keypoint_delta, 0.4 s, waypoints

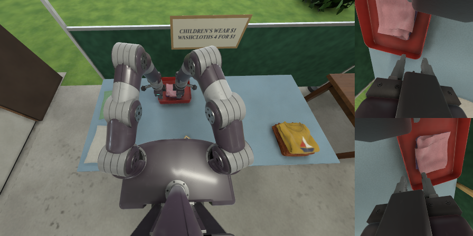R 9 718 526, -8 97 22, -2 -22 97, 41. L -118 721 523, 3 97 22, 2 22 -97, 43. Base. Camera 843, 0 91 42, 100 0 0

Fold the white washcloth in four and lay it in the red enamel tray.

R440513415508498465512515468 L389513419490495463495514466 B500500500
